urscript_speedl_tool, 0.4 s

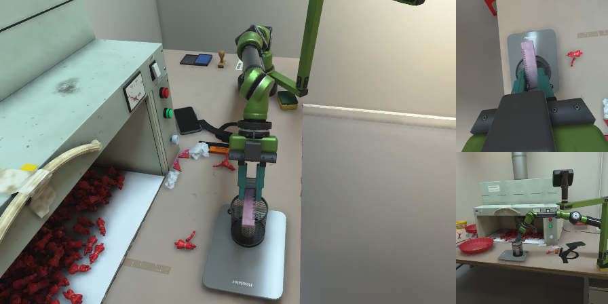R 41 466 399, -6 85 -52, -99 0 11, 24. Camera 615, -1 66 75, 100 1 0

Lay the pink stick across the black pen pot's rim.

speedl(in_tool([-0.014, -0.002, 0.020, 0.00, 0.00, 0.00]), a=5)
rq_move(198)
